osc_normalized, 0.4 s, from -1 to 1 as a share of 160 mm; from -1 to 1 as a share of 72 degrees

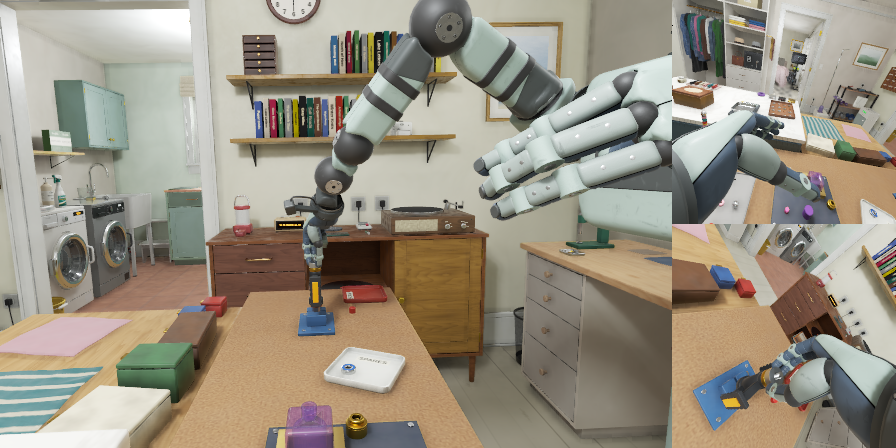R 499 -382 140, 0 1 -100, 17 -99 -1, 17, tips 10 22 104, 20 52 106, 5 52 106, -8 36 47. L 419 221 330, 29 -83 -48, -95 -30 -4, 81, tips 13 10 103, 18 -89 104, 3 -89 105, -11 -90 102. Base. Camera 593 450 338, -17 -98 -14, -99 17 -2

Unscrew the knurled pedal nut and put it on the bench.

[-0.002, -0.007, 0.001, -0.010, -0.004, 0.632, 0.95, 0.000, 0.000, 0.000, 0.000, 0.000, 0.000, 0.000, 0.000, 0.000, 0.000, 0.000, 0.000, 0.000, 0.000, 0.000, 0.000, 0.000, 0.000, -1.00, 0.000, 0.000, 0.000, 0.000, 0.000, 0.000, 0.000, 0.000, 0.000, 0.000, 0.000, 0.000, 0.000, 0.000, 0.000]
